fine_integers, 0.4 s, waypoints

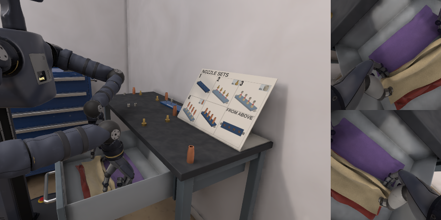R 409 -272 689, -42 -17 -89, 83 34 -45, 35, tips 15 22 124, 24 72 125, 6 72 125, -10 40 66, -21 39 59. L 323 -60 689, -42 -17 -89, -83 -33 45, 34, tips 15 -22 124, 24 -71 126, 6 -71 125, -10 -40 66, -21 -39 60. Base. Camera 496 -831 1147, 15 94 -30, 99 -14 3
40880,-27205,68851,-15808,-23446,5557,3453,1508,2204,12440,2390,7151,12548,608,7162,12502,-960,4049,6607,-2109,3899,5925,32300,-6035,68931,22555,-15296,-3617,3353,1513,-2245,12416,2352,-7087,12578,641,-7110,12540,-960,-4039,6623,-2089,-3876,5983,0,0,0

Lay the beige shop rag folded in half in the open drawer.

41136,-27057,70146,-15883,-23561,5356,2503,1508,2704,12440,2390,6651,12548,608,6762,12502,-962,4053,6607,-2087,3892,5930,32608,-5864,70163,22806,-15424,-3538,2450,1513,-2645,12415,2352,-6586,12578,641,-6610,12540,-974,-4031,6543,-2108,-3919,5945,1,-4,2
